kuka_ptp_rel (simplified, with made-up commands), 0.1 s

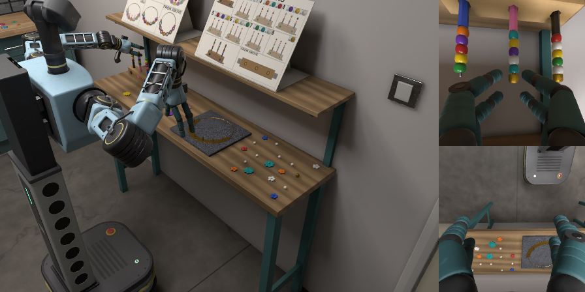R joints 64 110 -27 135 125 -109 -54, 251 -350 1072, 0 0 -100, 0 100 0, 112, tips 19 -66 131, 19 66 131, -19 66 131, -19 -66 131. L joints 85 81 -91 95 -130 30 135, 631 483 970, 87 11 -49, -12 99 0, 25, tips 18 21 132, 19 -21 131, -19 -21 131, -19 20 131. Torso joints 632. Base. Camera -330 -1190 1706, 55 60 -58, 74 -67 1

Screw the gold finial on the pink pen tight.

R: PTP_REL {A1 -0.04, A2 -0.04, A3 -0.01, A4 -0.02, A5 -0.05, A6 0.01, A7 0.00}
L: PTP_REL {A1 -0.14, A2 -4.03, A3 0.38, A4 -0.65, A5 -4.23, A6 10.03, A7 7.51}
L: GRIP(23.2)
L: SET_thumb({thumb_x 0.0, thumb_y -3.0, thumb_z -0.5})
L: SET_index({index_x 0.0, index_y 3.2, index_z -0.1})
L: SET_middle({middle_x 0.0, middle_y 1.3, middle_z -0.4})
L: SET_ring({ring_x 0.0, ring_y -1.3, ring_z 0.0})
